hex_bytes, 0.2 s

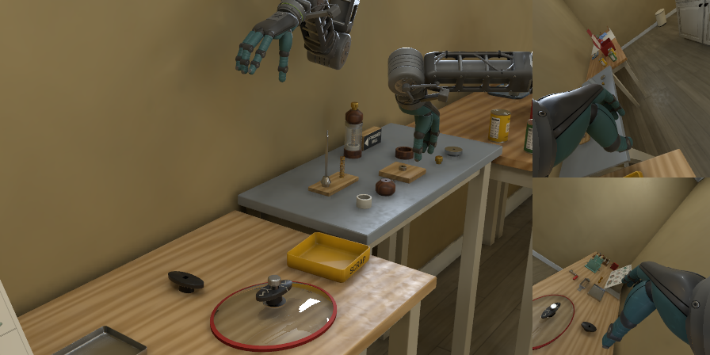R -1 371 1544, -22 94 -25, -59 -33 -74, 96, tips 15 -12 123, 21 106 124, 4 106 125, -13 107 122. L 341 544 1533, -1 100 0, -52 -1 -85, 44, tips 15 -17 124, 21 -76 126, 4 -76 125, -12 -77 122. Base. Camera 1622, 0 37 93, 100 0 0

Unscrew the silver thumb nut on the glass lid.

8077FF7F18008008000008008008008008008008008008008008008007F27F280580180A8298A6800800800800800800800800800800800800800800800
